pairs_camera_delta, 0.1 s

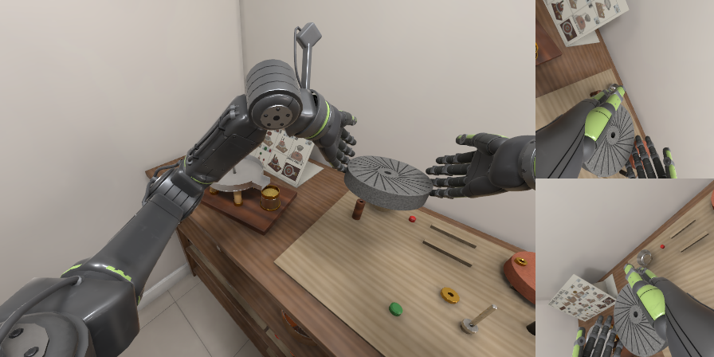R 244 -53 357, -68 -28 68, 64 25 73, 28, tips 56 104 74, 27 144 96, 4 150 106, -17 145 97, -40 122 86. L 201 -67 373, 97 22 -3, -1 -6 -100, 30, tips 55 -104 74, 26 -144 97, 4 -154 102, -18 -145 97, -40 -122 85. Base. Head 28 36. Camera 524, 0 -81 -58

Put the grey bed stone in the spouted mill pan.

R: position x=-13 y=-6 z=+0 rotation rx=+2.2 ry=-3.0 rz=+1.1 thumb thumb_x=+0 thumb_y=+0 thumb_z=+1 index index_x=+0 index_y=+0 index_z=+0 middle middle_x=+0 middle_y=+3 middle_z=-5 ring ring_x=-2 ring_y=-15 ring_z=+14 little little_x=+5 little_y=-11 little_z=+10 | L: position x=+9 y=+0 z=-10 rotation rx=-1.1 ry=+3.5 rz=-1.8 grip=-1 thumb thumb_x=+0 thumb_y=+0 thumb_z=+0 index index_x=+1 index_y=+0 index_z=+0 middle middle_x=+0 middle_y=+0 middle_z=+0 ring ring_x=-1 ring_y=+15 ring_z=+14 little little_x=+6 little_y=+14 little_z=+12 | base forward=+4 left=+8 turn_left=+1.3
